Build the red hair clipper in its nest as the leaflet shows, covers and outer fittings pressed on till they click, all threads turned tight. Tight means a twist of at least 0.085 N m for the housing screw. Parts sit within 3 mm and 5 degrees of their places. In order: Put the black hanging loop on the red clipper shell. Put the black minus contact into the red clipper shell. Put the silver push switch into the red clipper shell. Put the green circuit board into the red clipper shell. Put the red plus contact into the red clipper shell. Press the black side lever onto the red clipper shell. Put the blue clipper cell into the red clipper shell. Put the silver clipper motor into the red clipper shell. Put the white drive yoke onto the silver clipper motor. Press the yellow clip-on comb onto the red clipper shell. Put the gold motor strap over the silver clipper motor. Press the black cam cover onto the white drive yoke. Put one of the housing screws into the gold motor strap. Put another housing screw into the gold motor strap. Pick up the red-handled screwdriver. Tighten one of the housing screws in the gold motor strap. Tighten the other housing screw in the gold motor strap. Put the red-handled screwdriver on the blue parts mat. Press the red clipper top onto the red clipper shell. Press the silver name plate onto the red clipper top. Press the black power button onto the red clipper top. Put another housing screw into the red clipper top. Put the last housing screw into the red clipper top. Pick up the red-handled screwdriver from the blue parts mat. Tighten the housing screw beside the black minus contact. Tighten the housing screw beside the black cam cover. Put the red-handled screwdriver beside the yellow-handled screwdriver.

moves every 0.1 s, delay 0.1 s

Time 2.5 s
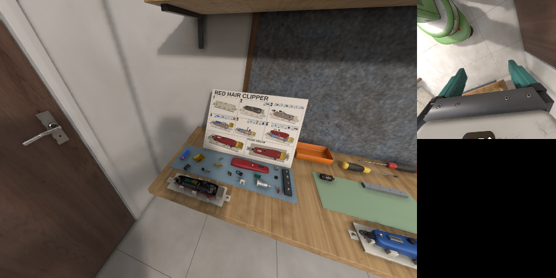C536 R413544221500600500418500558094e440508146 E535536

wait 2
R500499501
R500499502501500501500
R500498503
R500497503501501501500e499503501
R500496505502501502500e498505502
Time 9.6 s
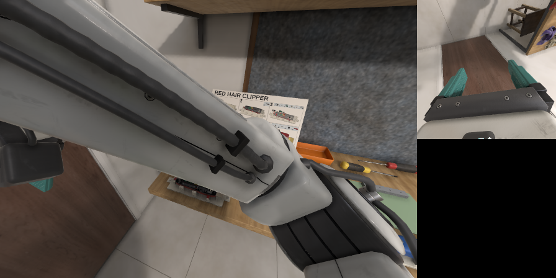C536 R444541270456587478479466408094e541538269 E535536

R569510501494507485500e554480487
R569512498493508485500e552482483
R568509495492508485500e549481480
R566507491491508485500e546479477
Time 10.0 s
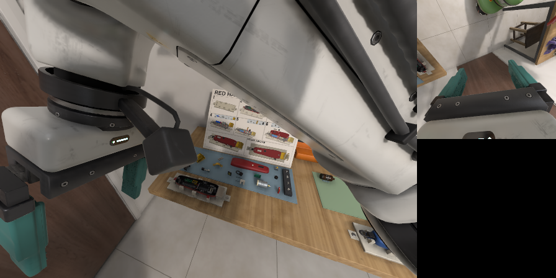C536 R469546270470592473464463414094e559533264 E535536

R564507487491509485500e543482475
R562505483490509485500e540482473
R560503480490509486500e539483470
R557503479489509487500e536482468
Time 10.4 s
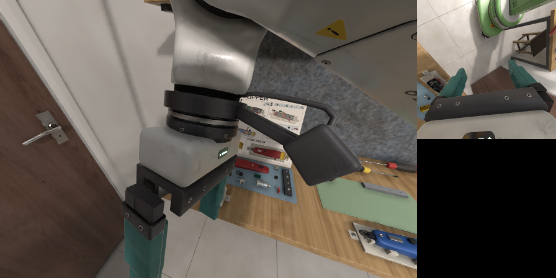C536 R497549264485592463446462425094e578526253 E535536

R554502480490510489500e533484467
R550501485491513490500e531487466
R547502493494516492500e528490466
R545503505497521493500e525491466
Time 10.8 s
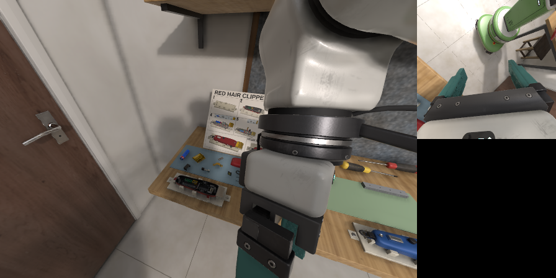C536 R520550256493587452429462442094e593520238 E535536

R546505516501525494500e523494466
R548506523504528494500e521496466
R552507526506529494500e519497466
R556507525507529494500
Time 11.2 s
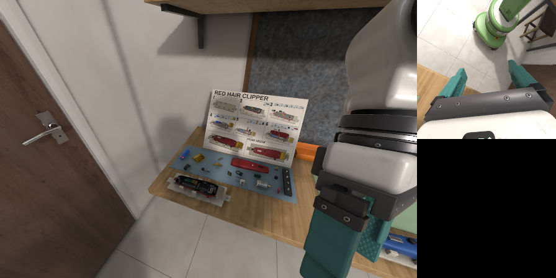C536 R543553263482589457408470476094e605517220 E535536

R560507521507529493500
R562506516506528493500
R563506511505527493500
R563506506505525493500e510499468
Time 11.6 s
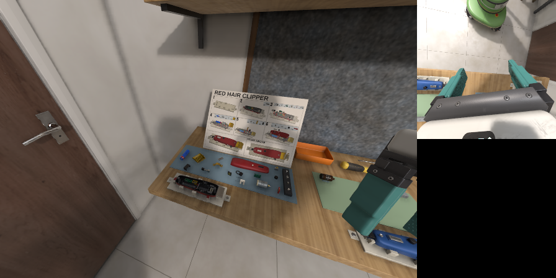C536 R565555271476593472403478510094e610518209 E535536

R563505501505524492500e508497470
R562504497504523492500e507499470
R559504493503522493500e506501472
R556504489503520493500e505501473
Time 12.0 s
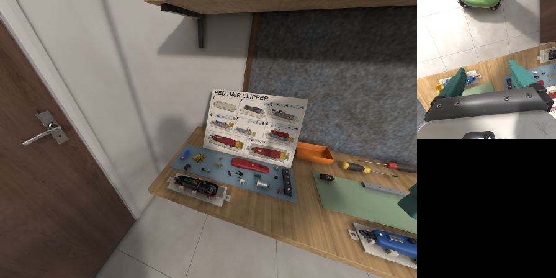C536 R596558271479597488413487547094e614518193 E535536

R554504486502519493500e503499473
R551503484502518493500
R547501482502517494500
R543501481501515494500
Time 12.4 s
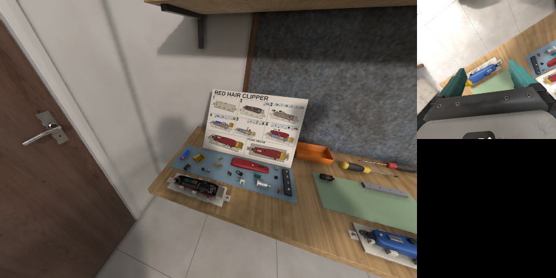C536 R616559265485599495426493567094e615517184 E535536

R540502480501514495500
R536501480501513495500
R532501481500511495500e499497484
R528500482500510496500
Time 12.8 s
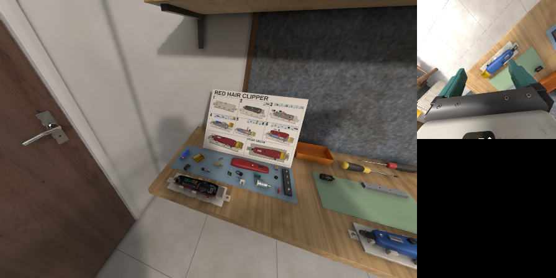C536 R633560257492600499442496581094e616519176 E535536

R524500483500509496500
R521500485500508497500
R516500488500506497500
R513500490500505498500
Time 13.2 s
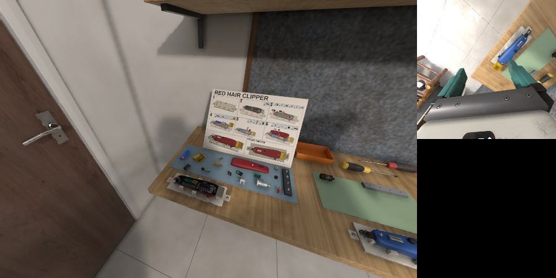C536 R644560250497600500453499588094e616518171 E535536

R509500492500503498500
R506500495500502499500
R503500497
hold
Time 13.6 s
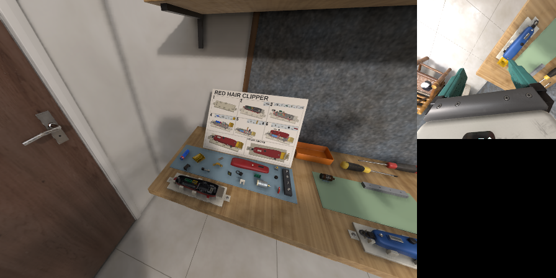C536 R648560246500600500458500591094e615518169 E535536

hold
hold
R496499491
R492499480
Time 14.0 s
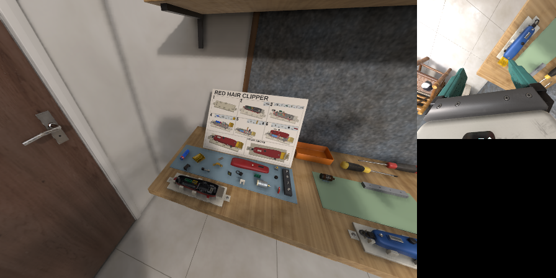C536 R648560245500600500458500591094e615518167 E535536

R488499467e492489463
R484500459e487481455
R483500455e485487453
R484500458e485497456
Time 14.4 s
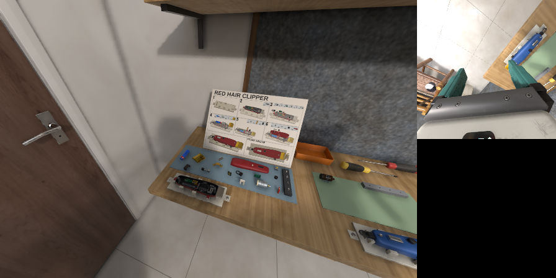C536 R643560231500600500458500591094e612514155 E535536

R487500467e488500467
R491500477
R495500488
hold
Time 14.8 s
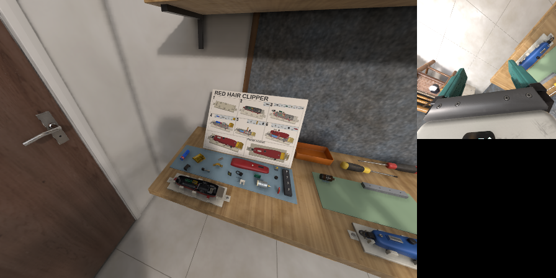C536 R638561218500600500458500591094e607514139 E535536

hold
hold
B502500502
B508502508
B516504516
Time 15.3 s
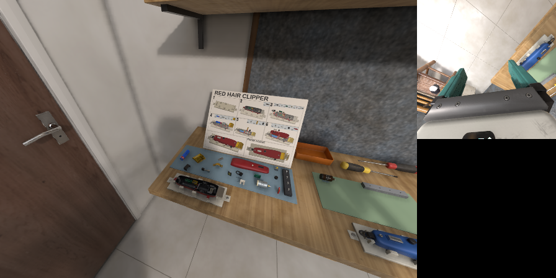C536 R638561218500600500458500591094e607514139 E535536

B523505524
B529506531
B533507535
B536508537
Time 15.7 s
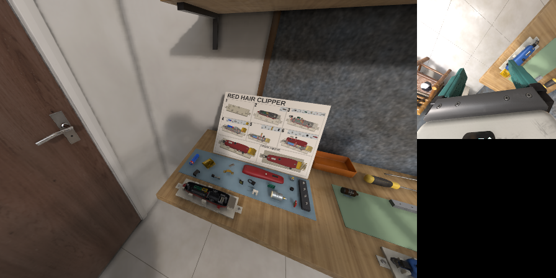C536 R638561218500600500458500591094e607514139 E535536

B536508537
B533508536
B529507532
B524505525
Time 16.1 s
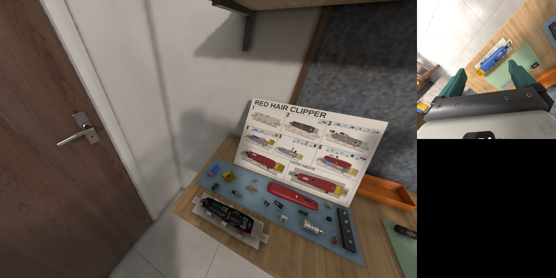C536 R638561218500600500458500591094e607514139 E535536

B517504518
B509502509
hold
hold
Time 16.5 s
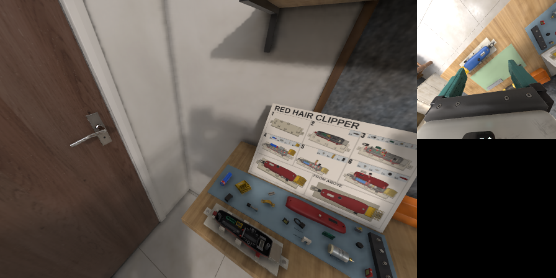C536 R638561218500600500458500591094e607514139 E535536

hold
hold
hold
E497501
E482505
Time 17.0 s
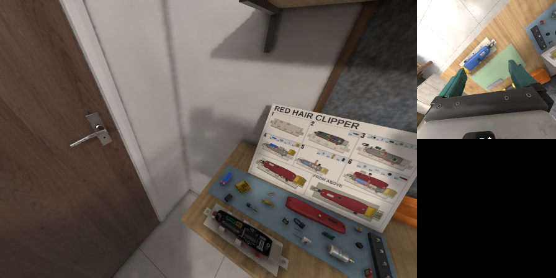C536 R638561218500600500458500591094e607514139 E535536

E454513
E420523
E390532
E368538
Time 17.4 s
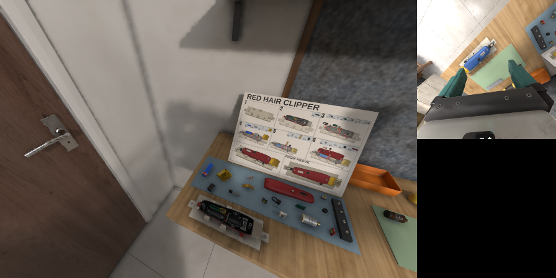C540 R637559250500600500439500579094e624513166 E522540

E359540
E362539
E378535
E405527
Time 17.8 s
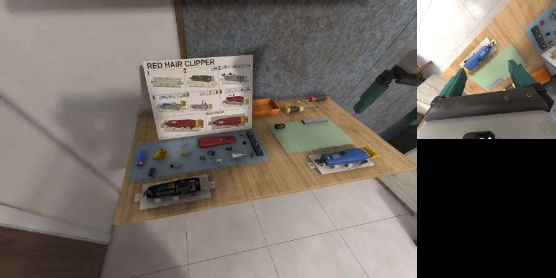C550 R601556325500600500405500531094e638509249 E488550

E440517
hold
hold
hold
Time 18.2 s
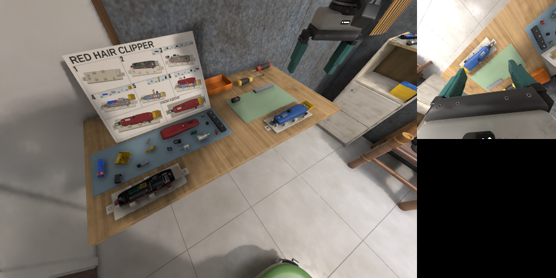C554 R572554349500600500400500504094e628508285 E472554

hold
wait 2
R487505497500494500460
R473512494500487500460
R458519491500480500460
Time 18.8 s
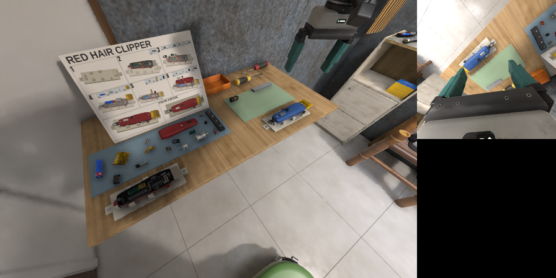C554 R569555349500600500400500501094e627508287 E472554

R449523488500475500500e481512524
R443524487500472500460e476512527
R443524487500472500460e473514528
R443525487500473501460e468515529
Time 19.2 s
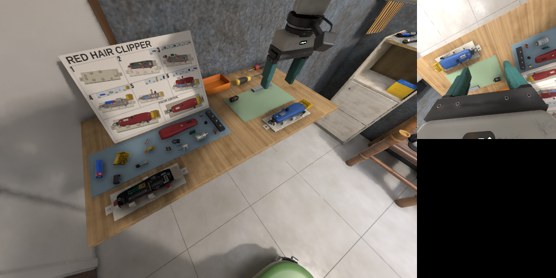C554 R549564345500600500406500466069e620513297 E472554

R443525488500473501467
R443525488500472500500
R443525487500472500500
R443524487500473501500e457513523
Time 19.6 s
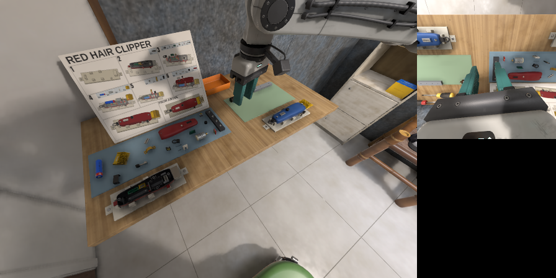C554 R524575340501600500427500431033e604520309 E472554

R444524487500473501500
R444524488501472500500
R443525488500472501500
R443525487500473501500e448515512
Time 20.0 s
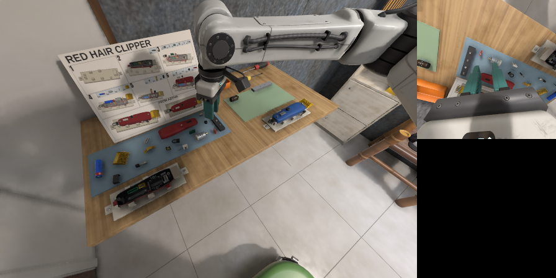C554 R500585334501600500461500408027e584526319 E472554

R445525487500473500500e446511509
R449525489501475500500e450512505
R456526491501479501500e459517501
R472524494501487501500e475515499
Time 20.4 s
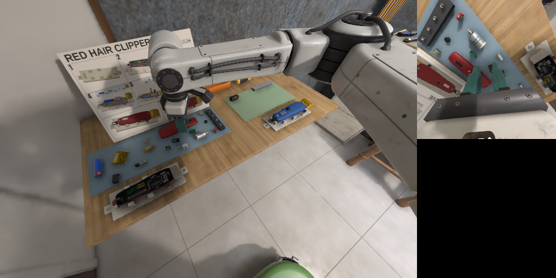C554 R477596329501600499500499400027e562532323 E472554

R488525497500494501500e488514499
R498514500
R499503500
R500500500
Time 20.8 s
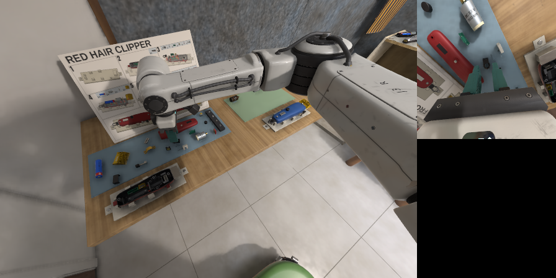C554 R469606327500600500513500401027e554538322 E472554

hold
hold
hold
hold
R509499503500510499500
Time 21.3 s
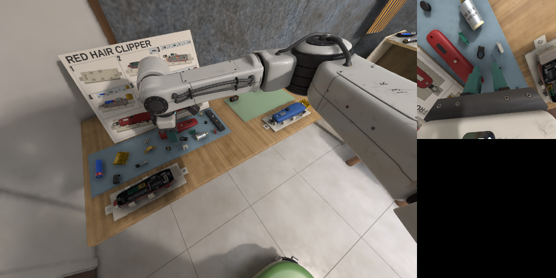C554 R469606327500600500513500401027e554538322 E472554

R517500506500520499500
R519500507500522500500
R516500505500519500500
R509499503500512500500
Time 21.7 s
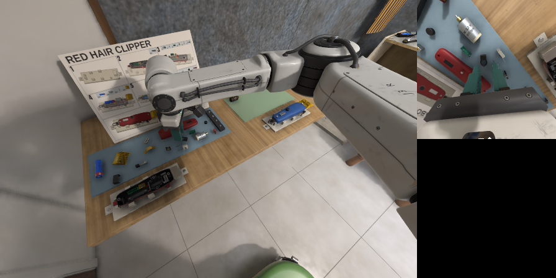C554 R474606329500600500490500400027e559539322 E472554

R503499501
hold
hold
hold
hold
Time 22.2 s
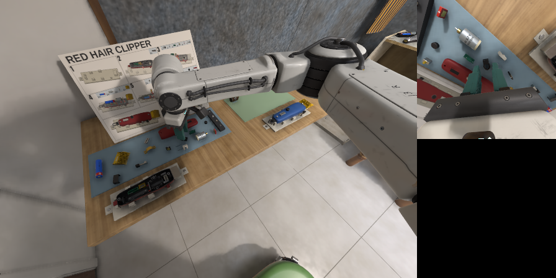C554 R477606330500600500480500402027e562540322 E472554

hold
R500504500
R499508500
R499510500
R500510499e498502500
R500509499
